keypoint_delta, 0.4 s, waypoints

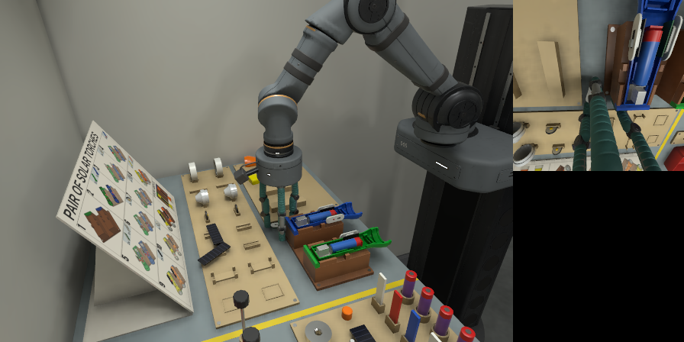R 30 507 649, 0 100 0, 88 0 -47, 54. Base. Camera 1324, -3 48 88, 100 6 0

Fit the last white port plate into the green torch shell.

R495451492502501495496501503
